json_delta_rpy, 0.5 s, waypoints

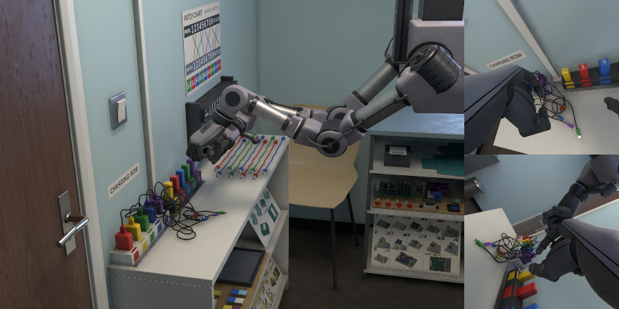R 677 52 150, 54 48 -69, -9 85 52, 6, tips 21 28 125, 22 65 125, 5 34 76, -11 33 67, -26 33 61. L 674 183 185, -5 -9 -100, -93 -36 7, 9, tips 16 -30 108, 22 -63 109, 5 -44 74, -11 -40 66, -27 -38 60. Base. Camera 319 1753 785, 16 -93 -34, -99 -16 -3

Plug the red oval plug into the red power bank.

{"right": {"position": {"x": -0.7, "y": -4.4, "z": -2.7}, "thumb": {"thumb_x": -0.1, "thumb_y": -0.1, "thumb_z": 0.0}, "index": {"index_x": 0.2, "index_y": -0.1, "index_z": 0.0}, "middle": {"middle_x": 0.0, "middle_y": -0.1, "middle_z": 0.0}, "ring": {"ring_x": 0.3, "ring_y": 0.0, "ring_z": 0.0}, "little": {"little_x": -0.1, "little_y": 0.3, "little_z": -0.5}}, "left": {"position": {"x": 30.8, "y": 13.8, "z": -128.0}, "rotation": {"roll": -17.1, "pitch": -6.4, "yaw": 31.1}, "thumb": {"thumb_x": 0.0, "thumb_y": 0.1, "thumb_z": 0.0}, "index": {"index_x": -0.1, "index_y": -0.1, "index_z": 0.0}, "middle": {"middle_x": 0.0, "middle_y": 0.0, "middle_z": 0.7}, "ring": {"ring_x": 0.0, "ring_y": -0.7, "ring_z": -0.5}, "little": {"little_x": 0.0, "little_y": 0.0, "little_z": 0.1}}, "base": {"forward": -0.1, "left": -0.2, "turn_left": 0.0}}
